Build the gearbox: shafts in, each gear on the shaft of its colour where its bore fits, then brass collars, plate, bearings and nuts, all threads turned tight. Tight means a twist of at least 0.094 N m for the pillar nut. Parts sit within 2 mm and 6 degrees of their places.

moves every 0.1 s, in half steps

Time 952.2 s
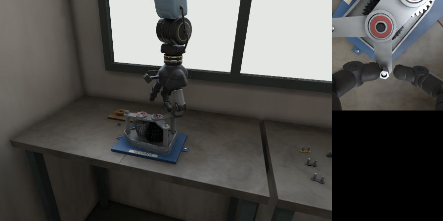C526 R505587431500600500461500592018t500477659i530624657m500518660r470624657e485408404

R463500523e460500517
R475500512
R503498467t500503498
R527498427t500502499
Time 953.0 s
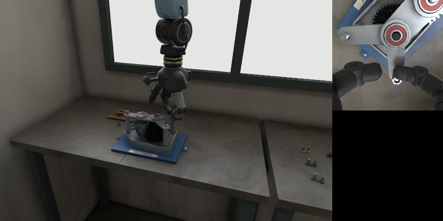C526 R506588425500600500460500592015t500480658i530624657m500518659r470624657e488406403

R538498527m500501501
R542500490
R536500476m500499500
R524500489m500496499
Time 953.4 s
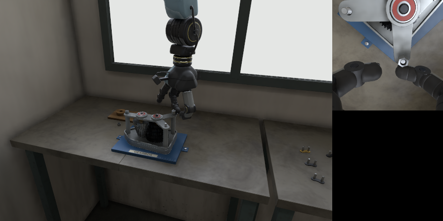C526 R513587427500600500461500592018t500480658i530624657m500521661r470624657e491407402

R497500536
R474500573
R467500562
R475500518
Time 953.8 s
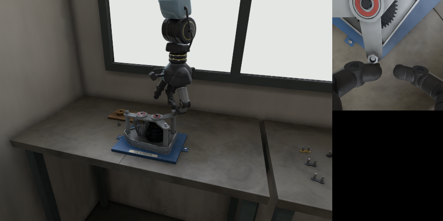C526 R510588437500600499461500592015t500480658i530624657m500518660r470624657e485410405

R483498471m500501500
R474498452
R459500471t500499500
R452500508t500500499e467498513
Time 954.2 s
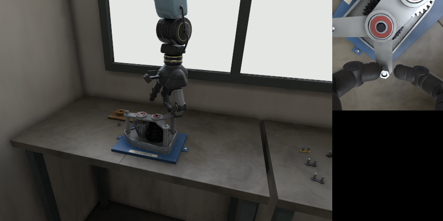C526 R505587431500600500461500592018t500477659i530624657m500519660r470624657e485407404

R461500524e457500518
R478500512t500503498
R508498467
R532498432
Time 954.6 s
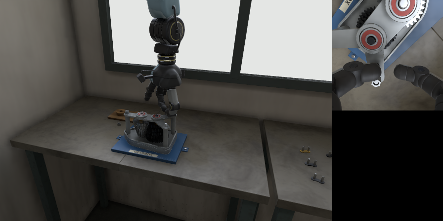C526 R502588429500600500461500592017t500479657i530624657m500519660r470624657e481407406

R536498455t500501500
R523500505
R514502529m500499500
R518500522
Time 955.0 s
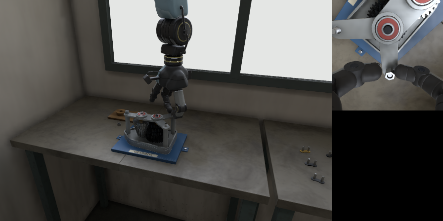C526 R507588429500600500461500592017t500479658i530624657m500519661r470624657e486407403

R512500511m500498499
R500498506
R492500506
hold
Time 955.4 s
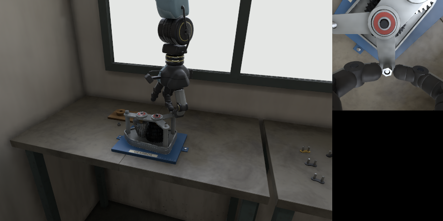C526 R507588430500600500461500592015t500479658i530624657m500518660r470624657e486407404

hold
Rm500501500
hold
R503500500
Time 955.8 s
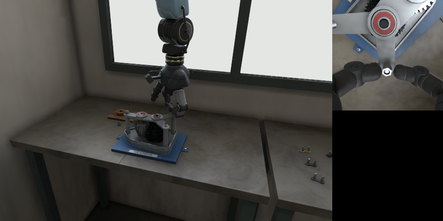C526 R507588430500600500461500592016t500480658i530624657m500519660r470624657e486408404

R509500502
R518500495
R526500480
R533500473
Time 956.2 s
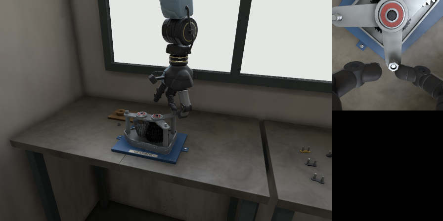C526 R511588429500600500461500592019t500480658i530624657m500522661r470624657e488408403

R532498477m500498500
R513500509m500495499
R484500559
R468500574m500499500
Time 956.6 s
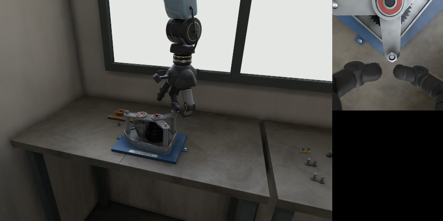C526 R512587434500600500461500592015t500480657i530624657m500518660r470624657e489409403

R471500541
R481500491
R480498454
R467500456t500499501
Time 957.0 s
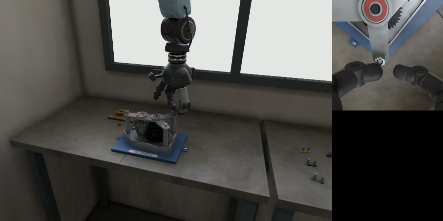C526 R510587433500600500461500592015t500480658i530624657m500518660r470624657e485408405

R451502485t500498501
R451500518
R463500523
R488500492t500503499
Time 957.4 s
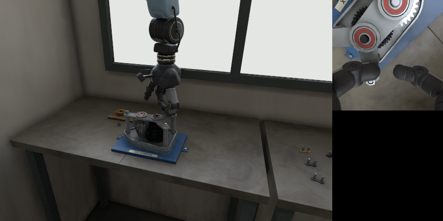C526 R500588434500600500461500592017t500478659i530624657m500518660r470624657e481408406

R520500440
R532498426
R529498456
R519500506e507504498
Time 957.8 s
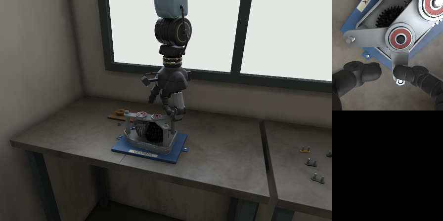C526 R505587424500600500461500592016t500479658i530624657m500518660r470624657e489405402

R520502543e486514512
R530500541e488512510
R547498511m500503501
R546500482
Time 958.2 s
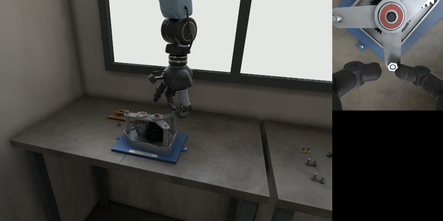C526 R511588429500600500460500592019t500479658i530624657m500522661r470624657e488407403

R534500477
R510500509m500497499
R483500560m500498499
R468500574
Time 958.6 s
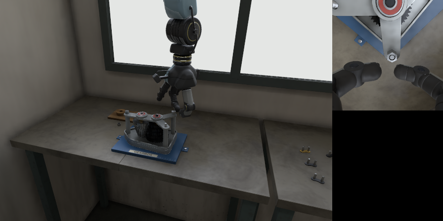C526 R512587434500600500461500592017t500479658i530624657m500519660r470624657e489409403

R472500542
R481500491
R481498456
R466500458
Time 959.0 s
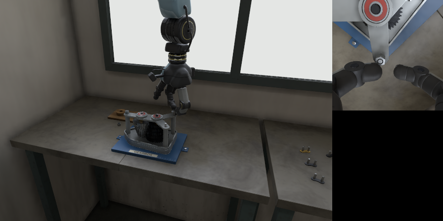C526 R510587433500600500461500592016t500479658i530624657m500519660r470624657e485408405

R450502487t500499500
R454500518
R464500524
R490502493t500504498
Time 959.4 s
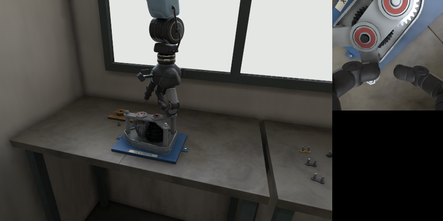C526 R501588434500600500461500592018t500477659i530624657m500519660r470624657e480408406

R523500442t500503499
R538498437
R533498482t500501500
R522500523
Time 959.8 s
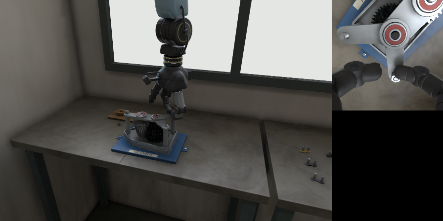C526 R506587427499600500460500592015t500480658i530624657m500518659r470624657e487406403

R528500528
R543500509m500500501
R545500487e522504491
R523500502
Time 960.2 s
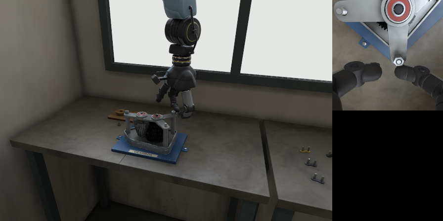C526 R514587428500600500461500592016t500480658i530624657m500519661r470624657e490408402

R488500546
R469500555
R471500514
R482500475
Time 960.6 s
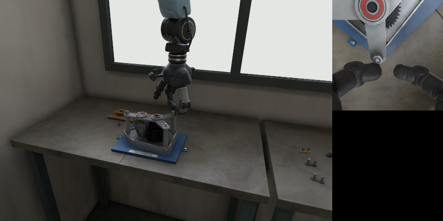C526 R510587434500600500461500592016t500479658i530624657m500519661r470624657e485409405

R479500470
R479502481t500500501
R492500490
hold
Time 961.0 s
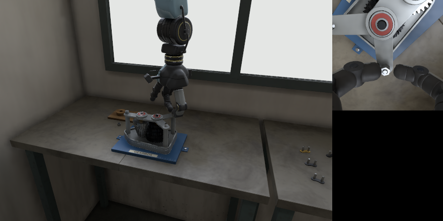C526 R507587431500600500461500592016t500479658i530624657m500519661r470624657e485408404

R505500494
R501500499
Rt500500499
hold
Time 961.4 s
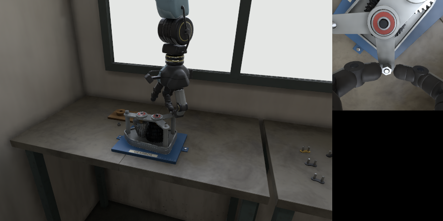C526 R507588430500600500461500592016t500479658i530624657m500519661r470624657e486408404

hold
R500492500
R500486500500502500500
R500488500500512500500
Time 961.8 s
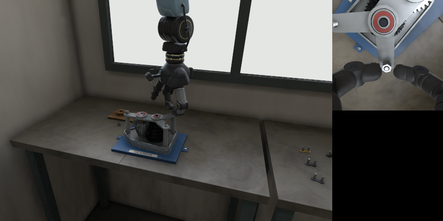C526 R508586430500600500462500592016t500479658i530624657m500519661r470624657e486406404

R499496499500522500500
R499500499500520500500
hold
hold
